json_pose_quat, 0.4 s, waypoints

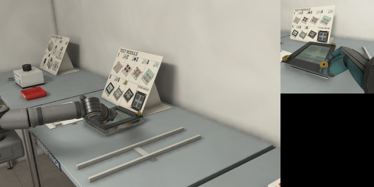R 486 -224 64, 0 70 -71, 100 0 0, 12, tips 13 22 104, 13 55 105, 6 38 53. Base. Camera -25 -1369 565, 49 82 -30, 84 -54 -8
{"arm": {"position": [0.486, -0.224, 0.064], "rotation": [0.269, -0.655, -0.653, -0.269], "gripper": 0.012, "thumb": [0.013, 0.022, 0.104], "index": [0.013, 0.055, 0.105], "middle": [0.006, 0.038, 0.053]}, "base": [0.000, 0.000, 0.000]}

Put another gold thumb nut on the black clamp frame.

{"arm": {"position": [0.488, -0.223, 0.063], "rotation": [0.273, -0.651, -0.654, -0.271], "gripper": 0.000, "thumb": [0.013, 0.028, 0.102], "index": [0.014, 0.049, 0.104], "middle": [0.006, 0.038, 0.052]}}
